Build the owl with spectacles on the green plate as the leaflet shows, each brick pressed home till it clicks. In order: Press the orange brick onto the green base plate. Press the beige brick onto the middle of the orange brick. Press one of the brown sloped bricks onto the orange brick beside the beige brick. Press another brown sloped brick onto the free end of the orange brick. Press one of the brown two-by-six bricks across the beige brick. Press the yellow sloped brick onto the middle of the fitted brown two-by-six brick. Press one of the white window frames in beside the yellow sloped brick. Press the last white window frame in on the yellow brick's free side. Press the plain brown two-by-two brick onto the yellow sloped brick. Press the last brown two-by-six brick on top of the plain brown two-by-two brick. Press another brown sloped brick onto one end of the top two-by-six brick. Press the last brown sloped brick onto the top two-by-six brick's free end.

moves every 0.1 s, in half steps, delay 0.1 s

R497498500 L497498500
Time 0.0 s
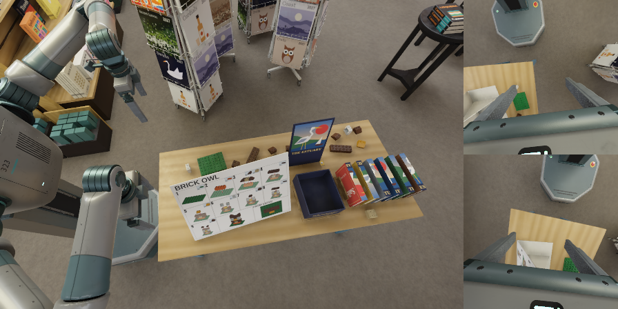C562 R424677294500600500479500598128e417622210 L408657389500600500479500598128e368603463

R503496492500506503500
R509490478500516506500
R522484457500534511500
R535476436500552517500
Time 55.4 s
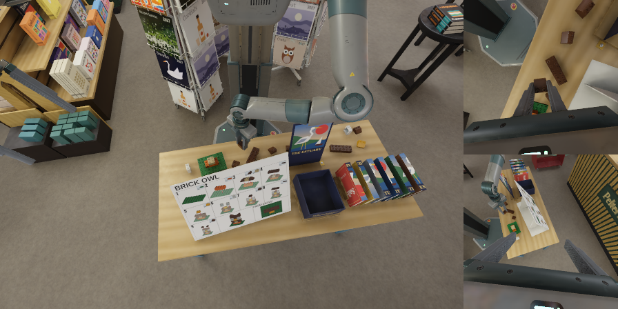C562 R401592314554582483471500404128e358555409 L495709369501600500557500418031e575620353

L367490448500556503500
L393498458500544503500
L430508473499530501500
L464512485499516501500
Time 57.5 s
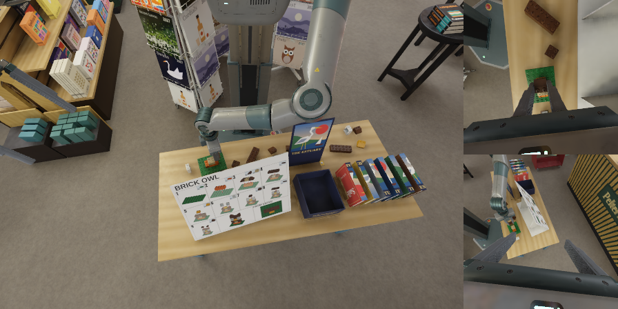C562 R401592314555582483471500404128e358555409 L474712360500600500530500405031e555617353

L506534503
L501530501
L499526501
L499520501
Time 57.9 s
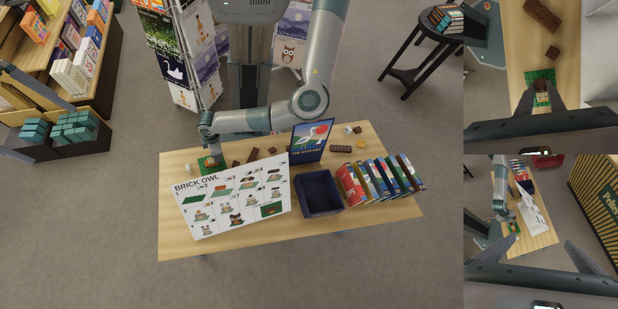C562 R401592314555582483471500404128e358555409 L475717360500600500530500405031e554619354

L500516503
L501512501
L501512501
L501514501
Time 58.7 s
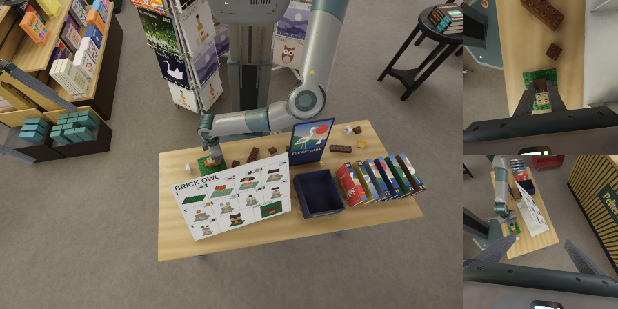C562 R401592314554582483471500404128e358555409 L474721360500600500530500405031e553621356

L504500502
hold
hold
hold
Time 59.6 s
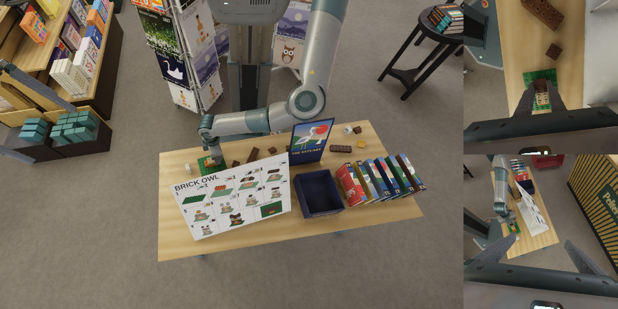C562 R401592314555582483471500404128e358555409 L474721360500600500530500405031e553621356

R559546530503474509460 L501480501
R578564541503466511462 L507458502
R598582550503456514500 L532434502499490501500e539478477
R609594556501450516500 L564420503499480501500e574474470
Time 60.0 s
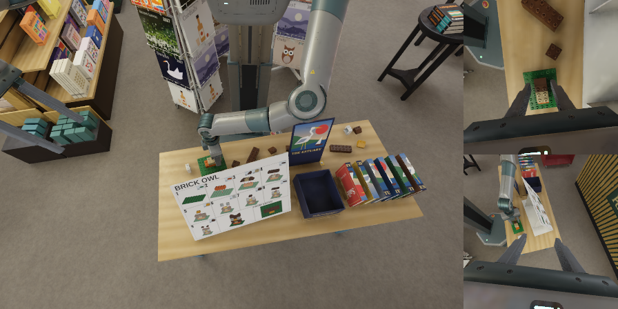C562 R410600319552585492485500401052e359558406 L475717360500600500530500405052e555619354

R618598559500444517500 L602414502499466501500e611474468
R620600562498444518500 L629416499500458503500e638472473
R620600562498442518500 L650422495500452503500e655470482
R617600562495442518500 L659428489501450501500e663468494
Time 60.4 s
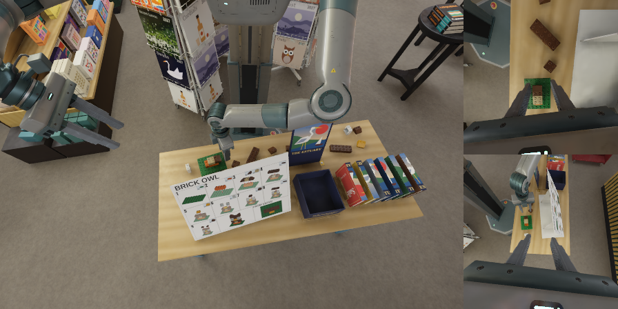C562 R430618329542590508519500402051e364563399 L493702360498600499550500413052e576614349

R616600560494442517500 L662438484500452500500
R615600559493442518500 L663444474500452500500
R616598558491442517500 L663452465500456500500
R618598556490442515500e568536424 L665460458500458500500
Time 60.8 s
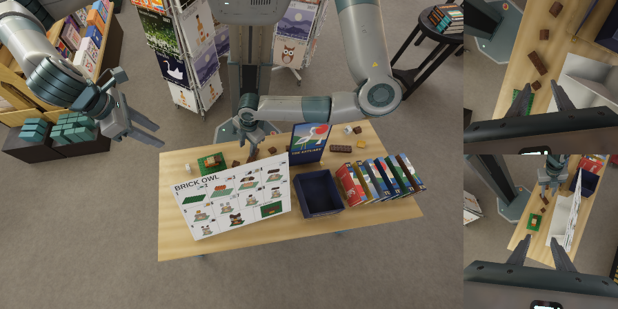C562 R447633337530594516546500411051e371569389 L516694357498600498569500428052e604608351

R619600555488442514500e579544421 L665468453500462500500
R618600553488444514500e588548421 L665476453500466500500
R616600552487444512500e594552424 L665482453500470500500
R615600553486444511500 L668490458499474499500
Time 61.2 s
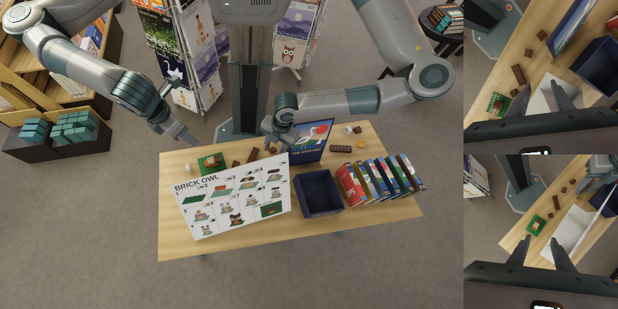C562 R468652347515597517575500434051e385576377 L546688348498600498584501446052e629600359

R615600551484444510500 L669496468500478497500
R615600551483444508500 L670500481500482497500
R616600549481444507500 L670504498501486499500
R616602549481444507500 L671508514501488499500
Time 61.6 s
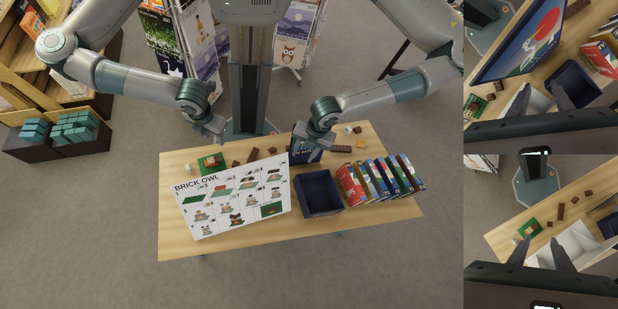C562 R484667354506599513590500457051e403586366 L570688344499600498589500454052e650592373

R618600551482442504500 L668512530
R618598548480442502500 L665518545501494499500
R619598549480442500500 L660524557501496499500
R619596549480442500500 L656528567501496499500
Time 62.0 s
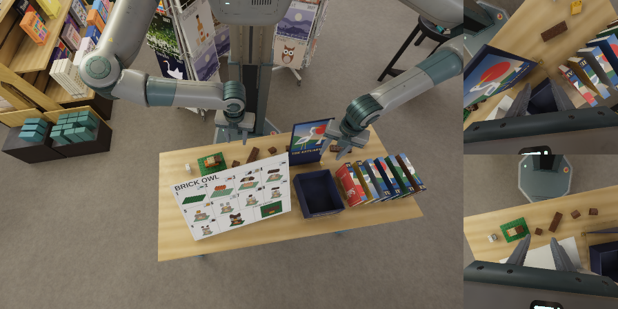C562 R504683361500600503599500489051e424597361 L598691348499600499591501459052e665584391

R623594551479440498500 L650534575501494499500
R623594551479440495500 L644540581501494499500
R623592551480440494500 L640546585501494499500
R618590548482442493500 L635550589500492497500
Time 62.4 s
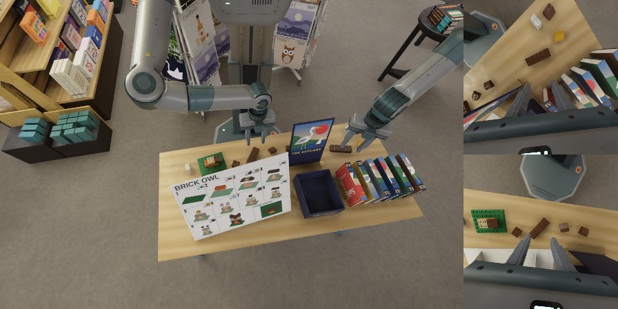C562 R527701370502600491596500526051e446608361 L625698362499600500592501462052e674577408

R597578537485452493500 L628558590500492497500
R570564527489464494500 L618562589500492497500
R541540516493480496500 L593562571500494500500
L564556552500496500500
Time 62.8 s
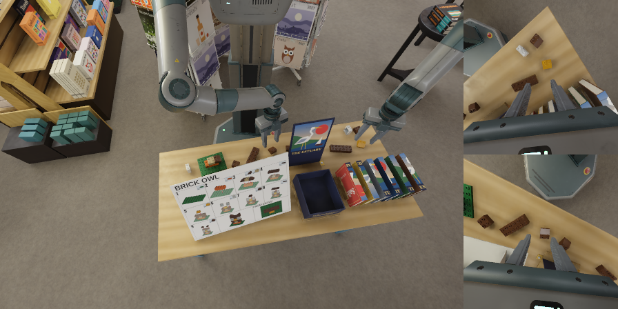C562 R540713375508599485588500548051e459615364 L645708376500600500594500466052e677573417

L533538529
L514520514
hold
hold
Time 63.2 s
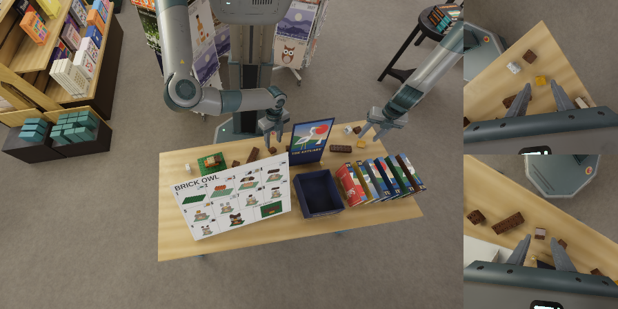C562 R541714375509599485587500549051e459615365 L650714379500600500594500467052e677574417

hold
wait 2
R496498501 L496498501
R493498501 L493498501
hold
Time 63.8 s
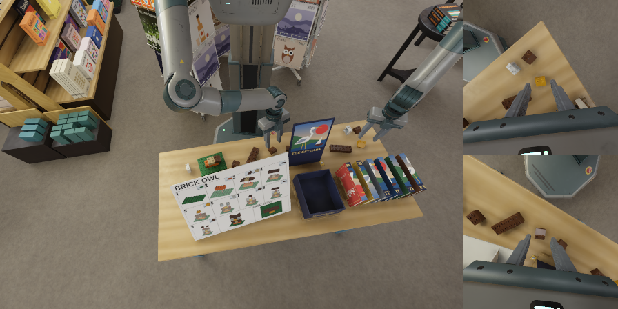C562 R541714375509599485587500549051e459615365 L650714379500600500594500467052e677575417

hold
hold
hold
R500512500
R502528496
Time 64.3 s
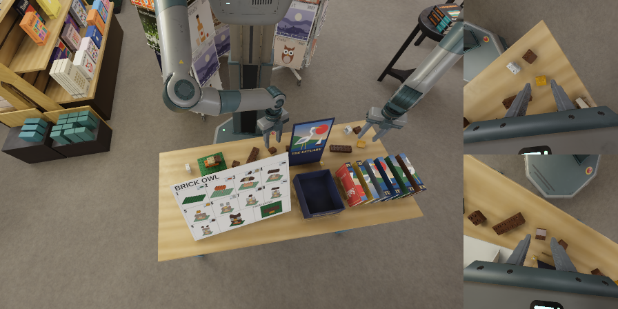C562 R541714375509599485587500549051e459615365 L649714379500600500594500467052e677575417

R503546494
R504554493
R503554494
R503546494
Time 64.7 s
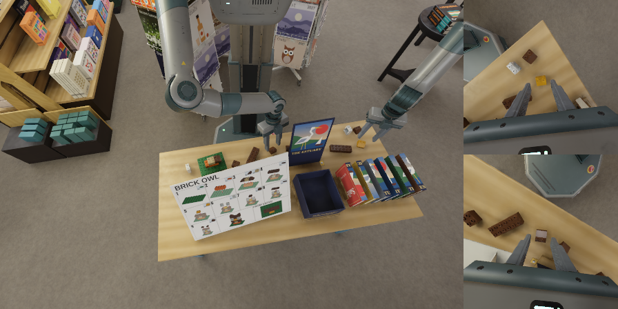C562 R541721374508599485587500549051e461619367 L649714379500600500594500467052e677575417

R502530496
hold
R499504501
hold
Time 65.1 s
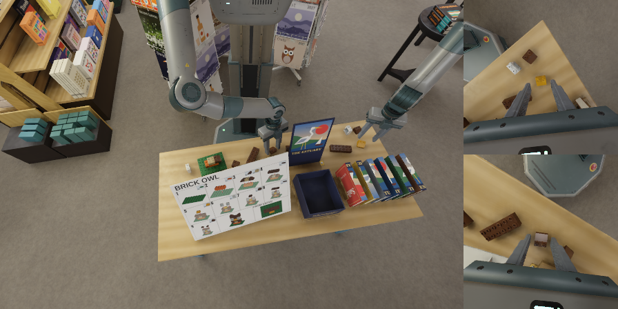C562 R542726373509599485587500549051e461621369 L649714379500600500594500467052e677575417

hold
R499498501500498500460
R499498501500498500460
R499498501500500500460
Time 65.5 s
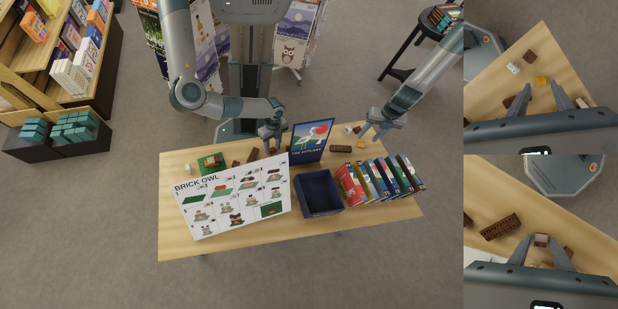C562 R542726373509599485587500549030e461621369 L649714379500600500594500467052e677575417

R499498501500500500490
R499498501500500500490
R499498501500500500490
R497488503
R494472506499504499500
R486460503499518499500
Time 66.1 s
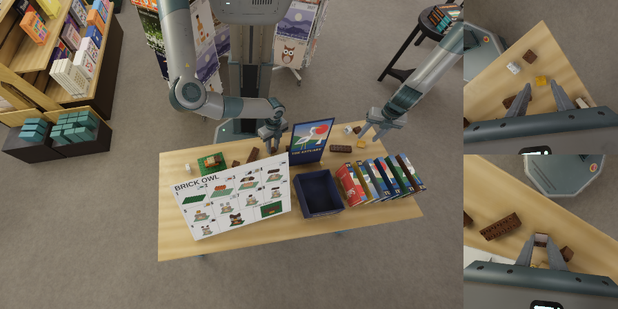C562 R542725373509599485587500549030e461620368 L649714379500600500594500467052e677575417

R472456497500542500500
R458460491500566500500
R447466485500584500500
R440472480499594501500
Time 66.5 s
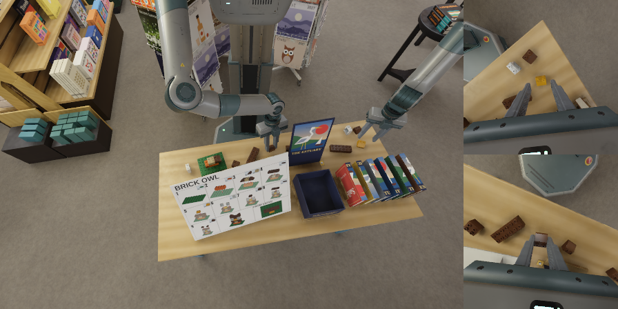C562 R536718372504599483598499520030e455621368 L649714379500600500594500467052e677575417

R437474480499598501500
R435478482500600500500
R435480484500600500500
R435480484500600500500
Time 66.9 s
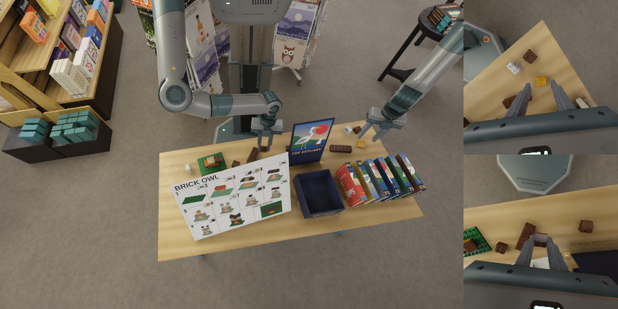C562 R527715369496599484596500472030e448626372 L649714379500600500594500467052e677575417

R434482486499600501500
R432484487499602501500e463532533
R434484489499602501500e460534536
R432486490500600500500
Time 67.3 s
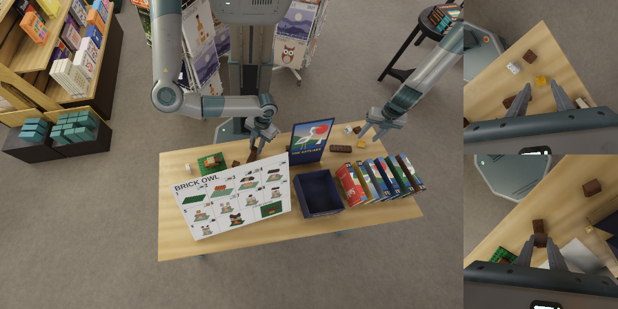C562 R516712366486599490560500420030e441631377 L649714379500600500594500467052e677575417

R434486492500600500500
R434486492500600500500
R435486493499600501500e457508519
R435488493499600501500e454502516
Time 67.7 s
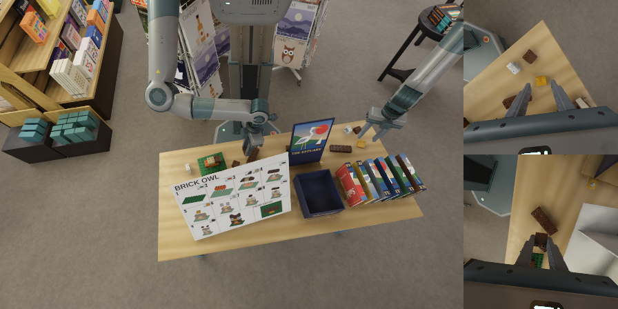C562 R506710365483599498514500401030e433635382 L649714379500600500594500467052e677575417

R436488494499600501500
R436488494500600500500
R438488496500600500500
R436488494500600500500
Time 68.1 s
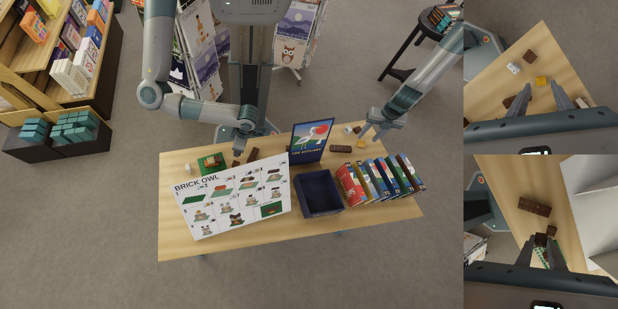C562 R495708363485599508452500412030e425636387 L649714379500600500594500467052e677575417

R439490494500600500500e450510534
R439490494499600501500e446498527
R441492493499600501500e446498530
R444492493500600500500
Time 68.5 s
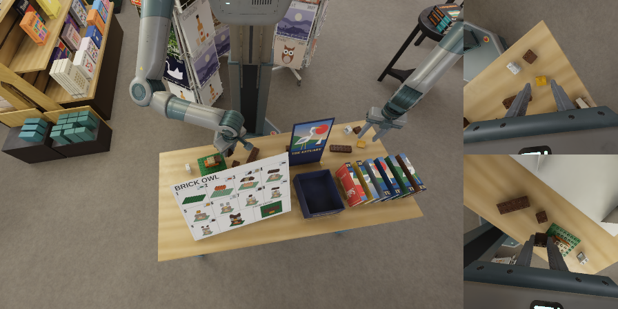C562 R486707362491599514416500446030e416637392 L649714379500600500594500467052e677575417

R445492492500600500500
R446492493500600500500
R445492492499600501500
R448494492500600500500
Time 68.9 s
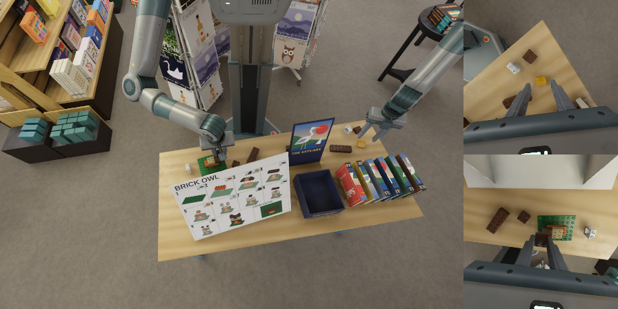C562 R477706360501599517400500506030e408639401 L649714379500600500594500467052e677575417

R448496492500602500500
R449498490500602500500
R451498489500600500500
R451500489500600500500
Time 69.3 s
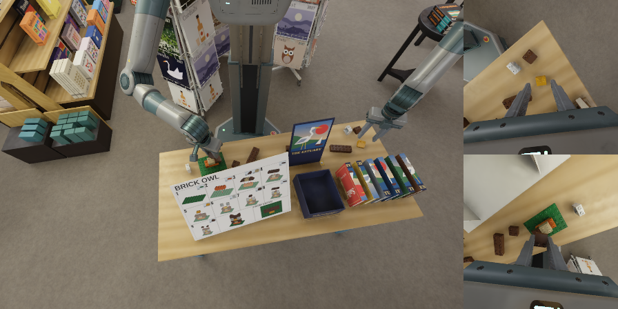C562 R469705359510598515416500554030e402641410 L649714379500600500594500467052e677575417

R454504489500598500500
R459510492500588500500
R466518494500570500500
R477522497500548500500
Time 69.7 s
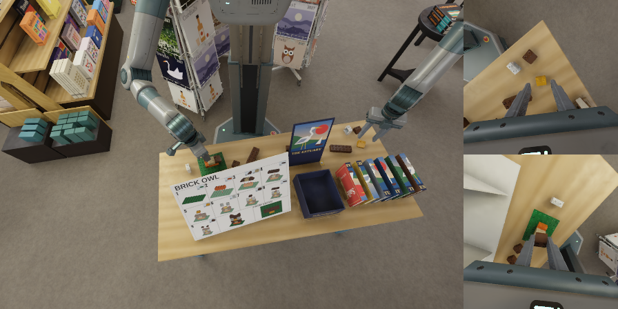C562 R462706357516598508455500589030e400644420 L649714379500600500594500467052e677575417

R487522498
R493516498499512501500
hold
hold
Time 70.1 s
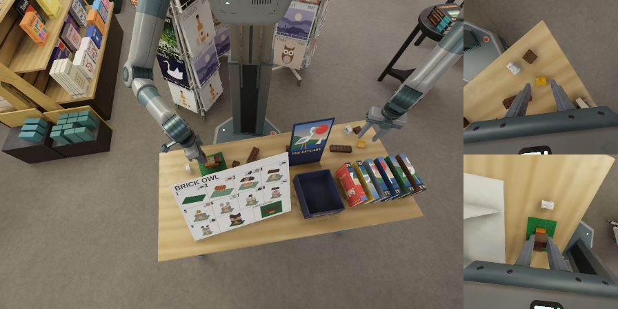C562 R460710356517598505470500595030e400646422 L649714379500600500594500467052e677575417

R498500504
hold
hold
R497510500
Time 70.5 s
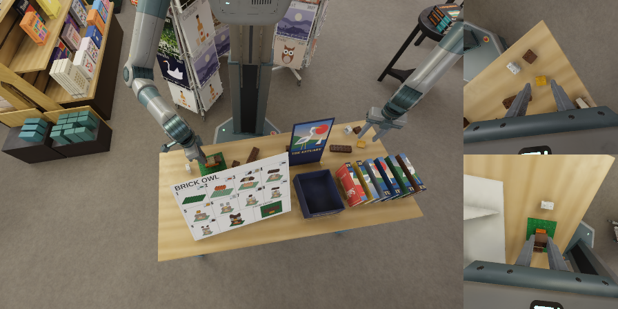C562 R460710356517599505470500595030e400646423 L649714379500600500594500467052e677575417

R496520498
R497530500
R497532503
R500530503500500500500
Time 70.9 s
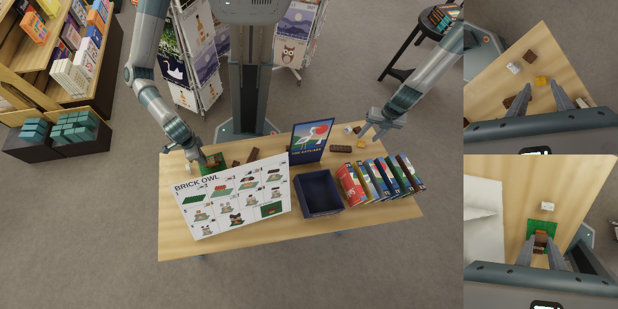C562 R460713356517598505470500595030e401646423 L649714379500600500594500467052e677575417

R500526503
R501520501
R499516501
R499512501
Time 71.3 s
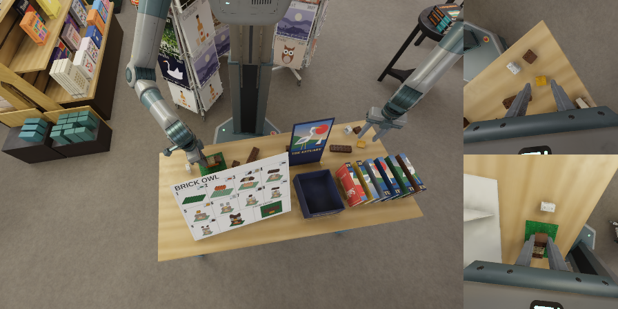C562 R460718356517598505470500595030e402647423 L649714379500600500594500467052e677575417

R499512501
R499516501
R499518501
R499518501
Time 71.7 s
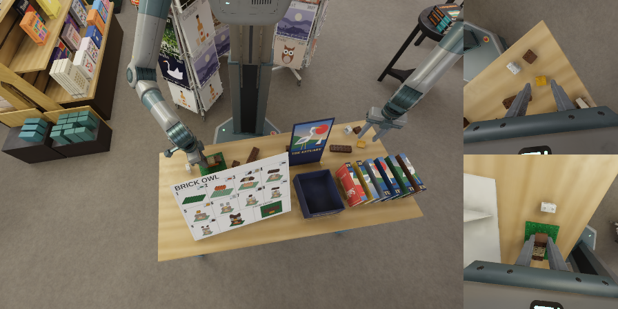C562 R460720356517598505470500595031e403648423 L649714379500600500594500467052e677575417

R499512501
R499506501
R499502501
R499500501
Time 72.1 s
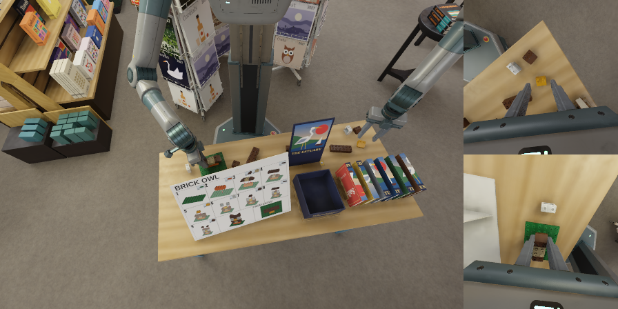C562 R460720356517598505470500595030e403648423 L649714379500600500594500467052e677575416

L499496501
hold
hold
hold
R498500504500500500521
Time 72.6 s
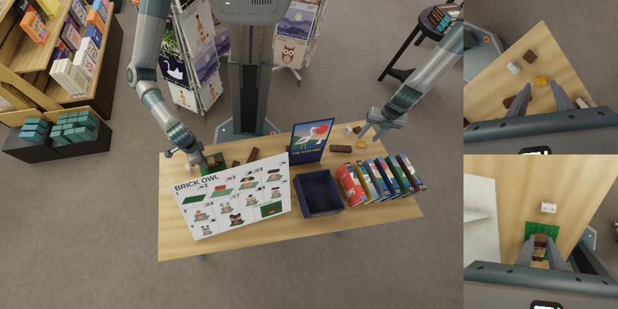C562 R460720356517598505470500595030e403648423 L649714379500600500594500467052e677575417

hold
hold
R499498501
R499496501
R499482501
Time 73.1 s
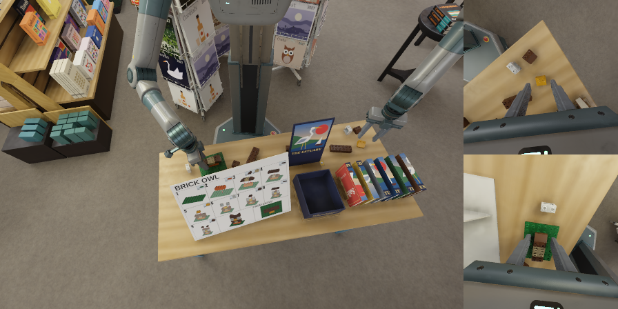C562 R460720356517598505470500595051e403648424 L649714379500600500594500467052e677575417

R503466503500498500500
R525450506499488501500
R553446512498476504500
R590452519497462508500
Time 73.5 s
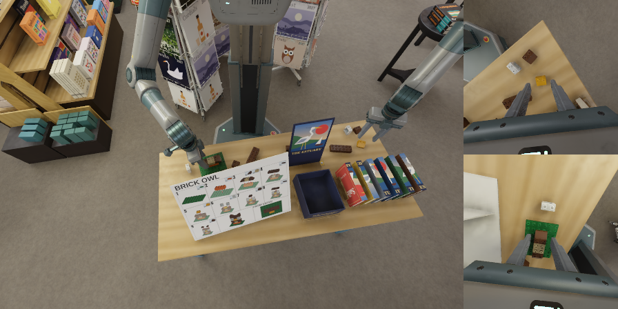C562 R462715356516599505467500594051e403647422 L649714379500600500594500467052e677575417

R615464525496450510500
R632476525494444511500
R640486524493442510500e582500424
R641498523493444510500e585494418
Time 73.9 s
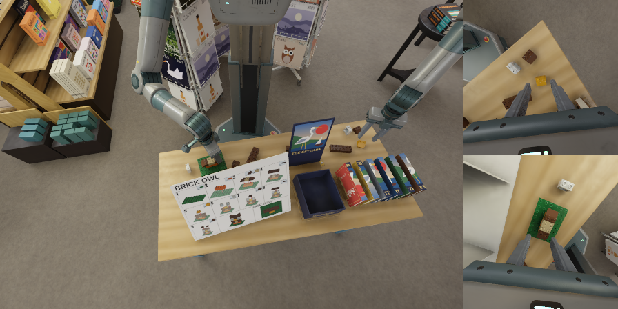C562 R481709360509599506443500582051e414649412 L649714379500600500594500467052e677575417

R641508523491444508500e584482411
R638516526493444507500e594486421
R631516524491446505500e598490437
R608518521493456504500
